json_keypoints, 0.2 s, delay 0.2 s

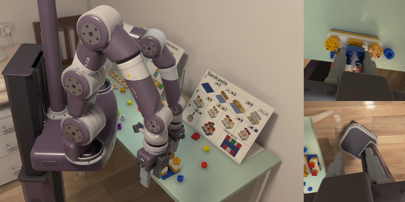R 268 -282 321, -1 0 -100, -72 -69 1, 42. L 384 97 103, 1 0 -100, 56 -83 1, 30. Base. Camera 189 -956 1057, 7 83 -56, 100 -4 7
{"right": {"points": [268.7, -282.3, 440.9, 289.8, -261.1, 320.7, 245.3, -303.7, 321.2]}, "left": {"points": [382.7, 97.1, 222.5, 397.9, 76.0, 102.7, 369.5, 117.6, 102.4]}, "base": [0.0, 0.0, 0.000]}

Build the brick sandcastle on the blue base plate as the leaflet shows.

{"right": {"points": [269.0, -282.4, 440.9, 290.0, -261.2, 320.7, 245.5, -303.8, 321.2]}, "left": {"points": [384.0, 95.7, 210.1, 390.0, 88.1, 90.1, 378.7, 104.6, 90.2]}, "base": [0.0, 0.0, -0.001]}
